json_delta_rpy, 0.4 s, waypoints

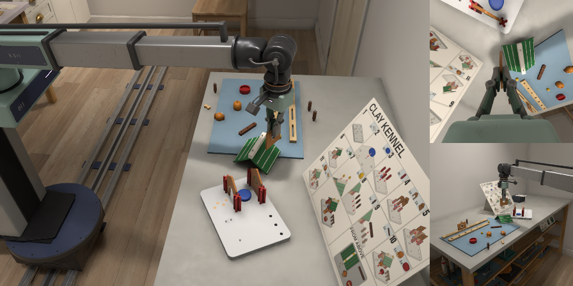R 973 -200 167, 0 0 -100, -81 58 0, 4. Camera 936 -1012 826, -12 74 -66, 99 12 -4

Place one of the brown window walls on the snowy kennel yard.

{"arm": {"position": {"x": -50.1, "y": -130.7, "z": -3.6}, "rotation": {"roll": -0.3, "pitch": 0.0, "yaw": -25.2}, "grip": 0.00}}
